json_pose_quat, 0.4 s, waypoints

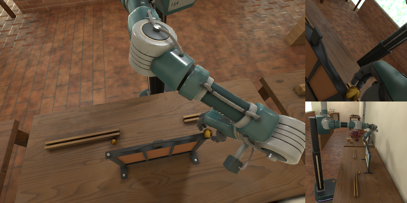R 574 -170 279, -1 1 -100, -99 -13 1, 32, tips 15 23 124, 24 70 125, 6 70 125, -10 40 66, -21 39 59. Base. Camera 639 -394 775, -45 21 -87, 48 88 -3
{"arm": {"position": [0.574, -0.170, 0.279], "rotation": [0.001, -0.750, 0.661, 0.006], "gripper": 0.032, "thumb": [0.015, 0.023, 0.124], "index": [0.024, 0.070, 0.125], "middle": [0.006, 0.070, 0.125], "ring": [-0.010, 0.040, 0.066], "little": [-0.021, 0.039, 0.059]}, "base": [0.000, 0.000, 0.000]}

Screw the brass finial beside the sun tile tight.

{"arm": {"position": [0.575, -0.171, 0.279], "rotation": [-0.004, -0.774, 0.633, 0.000], "thumb": [0.014, 0.023, 0.124], "little": [-0.021, 0.039, 0.060]}}
